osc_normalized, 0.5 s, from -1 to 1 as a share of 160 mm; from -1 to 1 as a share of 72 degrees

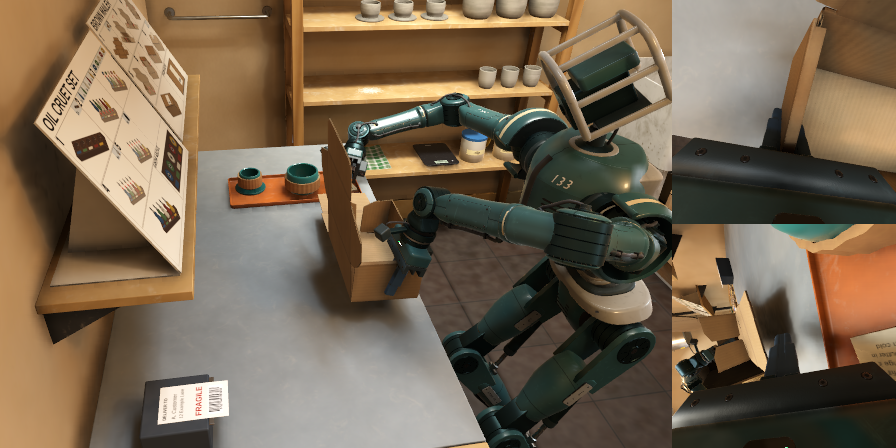R 502 -347 894, 33 81 -48, 1 -51 -86, 0. L 494 129 952, 34 2 -94, 3 -100 -1, 9. Base. Camera 779 1032 1728, -15 -82 -55, -99 16 3

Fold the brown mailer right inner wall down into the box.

[-0.001, 0.225, 0.018, -0.003, -0.004, -0.001, 1.00, -0.001, 0.001, 0.014, 0.000, 0.000, 0.000, 1.00, 0.000, 0.000, 0.000]
